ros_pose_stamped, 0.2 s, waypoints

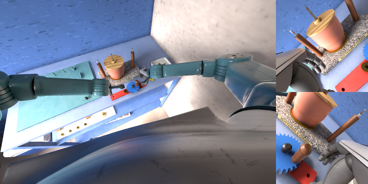R 484 -168 48, 0 0 -100, 98 19 0, 55, tips 15 12 124, 23 82 125, 7 82 125. L 439 76 97, 0 0 -100, -99 -16 0, 55, tips 15 -12 124, 24 -82 125, 6 -81 125. Base. Camera 100 -17 625, 46 -13 -88, -27 -96 0
right_pose: {position: {x: 0.4842, y: -0.1682, z: 0.0479}, orientation: {x: 0.638, y: 0.770, z: 0.001, w: 0.000}}
right_gripper: {position: 0.0548}
right_thumb: {thumb_x: 0.0149, thumb_y: 0.0119, thumb_z: 0.1239}
right_index: {index_x: 0.0234, index_y: 0.0816, index_z: 0.1252}
right_middle: {middle_x: 0.0068, middle_y: 0.0818, middle_z: 0.1249}
left_pose: {position: {x: 0.4393, y: 0.0758, z: 0.0974}, orientation: {x: 0.763, y: -0.646, z: -0.001, w: 0.002}}
left_gripper: {position: 0.0549}
left_thumb: {thumb_x: 0.0152, thumb_y: -0.0119, thumb_z: 0.1242}
left_index: {index_x: 0.0240, index_y: -0.0822, index_z: 0.1252}
left_middle: {middle_x: 0.0061, middle_y: -0.0814, middle_z: 0.1251}
base: {forward: 0.0000, left: 0.0000, turn_left: 0.000}

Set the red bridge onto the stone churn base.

right_pose: {position: {x: 0.4842, y: -0.1682, z: 0.0478}, orientation: {x: 0.638, y: 0.770, z: 0.001, w: 0.000}}
right_gripper: {position: 0.0549}
right_thumb: {thumb_x: 0.0149, thumb_y: 0.0118, thumb_z: 0.1239}
right_index: {index_x: 0.0234, index_y: 0.0814, index_z: 0.1252}
right_middle: {middle_x: 0.0065, middle_y: 0.0814, middle_z: 0.1248}
left_pose: {position: {x: 0.4367, y: 0.0764, z: 0.0575}, orientation: {x: 0.770, y: -0.638, z: 0.000, w: 0.002}}
left_gripper: {position: 0.0550}
left_thumb: {thumb_x: 0.0153, thumb_y: -0.0120, thumb_z: 0.1242}
left_index: {index_x: 0.0241, index_y: -0.0823, index_z: 0.1249}
left_middle: {middle_x: 0.0060, middle_y: -0.0815, middle_z: 0.1251}
base: {forward: -0.0001, left: 0.0001, turn_left: 0.000}
